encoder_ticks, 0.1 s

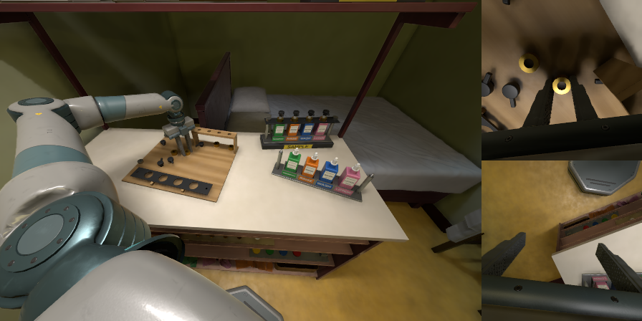R joints 117 58 -92 127 -66 98 -109, 438 -282 258, 0 0 -100, 0 100 0, 128. L joints 97 84 -108 97 -90 80 94, 479 618 23, 0 0 -100, 99 -17 0, 30. Torso joints 688. Base. Head 34 44. Camera 122 47 557, 59 40 -70, 56 -83 0
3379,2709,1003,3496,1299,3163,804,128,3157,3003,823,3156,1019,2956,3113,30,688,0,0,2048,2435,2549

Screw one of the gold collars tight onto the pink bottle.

3379,2709,1003,3496,1299,3162,804,128,3164,3004,829,3159,1021,2969,3116,20,688,0,0,2048,2435,2549
